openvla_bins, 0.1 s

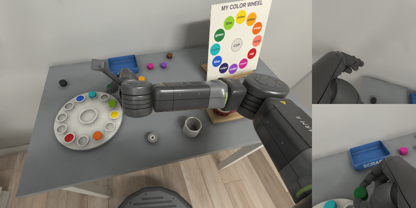R -153 -62 520, -68 22 70, 31 -78 54, 10, tips 15 28 124, 15 62 126, 7 44 63, -10 42 56, -22 42 51. L -399 -143 284, 51 0 86, 69 60 -40, 96, tips 15 12 123, 21 -106 124, 4 -106 125, -13 -107 122, -28 -104 102. Base. Camera 455, 1 -57 -82

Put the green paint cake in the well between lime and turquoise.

122 133 130 128 128 127 0 128 128 128 128 128 128 128 128 128 128 128 128 128 128 128 128 128 128 128 128 128 255 128 128 128 128 128 128 128 128 128 128 128 128 128 128 128 128 128 128
